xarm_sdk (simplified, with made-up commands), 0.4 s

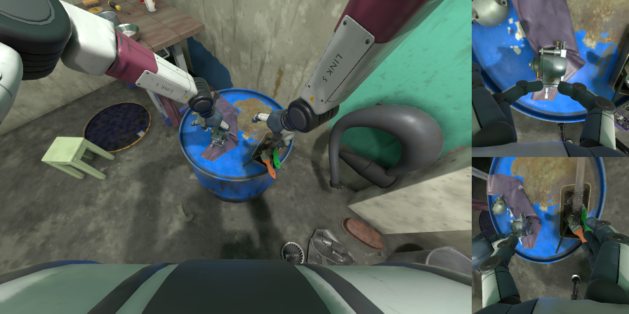R 672 -115 222, 46 15 -87, -41 -84 -36, 109, tips 0 -64 145, 23 63 147, 0 62 147, -23 62 147. L 758 87 123, 26 -9 -96, -37 -93 -1, 21, tips 0 20 129, 23 -102 129, 0 -18 131, -23 -102 129. Camera 329 2 666, 47 0 -88, 1 -100 0
right.set_servo_cartesian([671.6, -115.1, 221.7, -157.5, -18.9, -33.4])
right.set_gripper_position(734)
right.move_thumb(0.0, -64.1, 145.4)
right.move_index(23.0, 62.5, 147.0)
right.move_middle(0.0, 62.5, 147.0)
right.move_ring(-23.0, 62.5, 147.0)
left.set_servo_cartesian([758.2, 87.5, 123.2, -179.3, -16.3, -22.0])
left.set_gripper_position(139)
left.move_thumb(0.0, 20.1, 129.1)
left.move_index(23.0, -102.1, 129.2)
left.move_middle(0.0, -18.3, 130.5)
left.move_ring(-23.0, -102.1, 129.2)

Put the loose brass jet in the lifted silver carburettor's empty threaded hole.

right.set_servo_cartesian([671.2, -114.6, 221.5, -157.5, -18.8, -33.4])
right.set_gripper_position(738)
right.move_thumb(0.0, -64.4, 145.3)
right.move_index(23.0, 62.8, 146.9)
right.move_middle(0.0, 62.8, 146.9)
right.move_ring(-23.0, 62.8, 146.9)
left.set_servo_cartesian([755.9, 87.5, 121.8, -180.0, -2.5, -22.3])
left.move_thumb(0.0, 20.0, 129.1)
left.move_index(23.0, -102.2, 129.1)
left.move_middle(0.0, -18.4, 130.4)
left.move_ring(-23.0, -102.2, 129.1)
